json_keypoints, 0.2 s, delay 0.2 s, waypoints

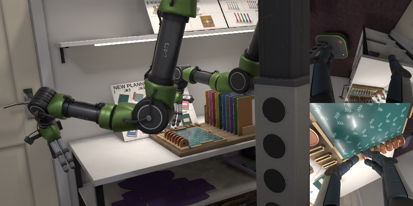R 590 -155 873, -19 35 -92, -88 37 32, 11, tips 0 -14 145, 12 14 147, -12 14 146. L 493 440 893, -2 -21 -98, 100 -7 0, 126, tips 0 75 145, 12 -74 147, -12 -74 147. Base. Camera -581 830 1295, 78 -59 -21, -61 -79 -8
{"right": {"points": [612.7, -197.2, 983.6, 604.1, -161.1, 868.4, 576.6, -149.6, 878.4], "thumb": [0.0, -14.4, 145.2], "index": [11.5, 14.3, 146.9], "middle": [-11.5, 13.8, 146.2]}, "left": {"points": [495.0, 465.1, 1010.5, 565.9, 435.4, 892.9, 420.1, 445.6, 893.3], "thumb": [0.0, 75.4, 145.1], "index": [11.5, -74.1, 146.5], "middle": [-11.5, -74.1, 146.5]}, "base": [0.0, 0.0, 0.000]}

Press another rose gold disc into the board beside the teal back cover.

{"right": {"points": [618.4, -190.6, 987.2, 618.8, -157.4, 870.8, 594.2, -140.5, 879.8], "thumb": [0.0, -14.5, 145.3], "index": [11.5, 14.2, 147.0], "middle": [-11.5, 13.9, 146.0]}, "left": {"points": [495.2, 464.4, 1010.9, 565.9, 434.7, 893.2, 420.1, 444.9, 893.7], "thumb": [0.0, 75.2, 145.4]}, "base": [0.1, 0.1, 0.000]}
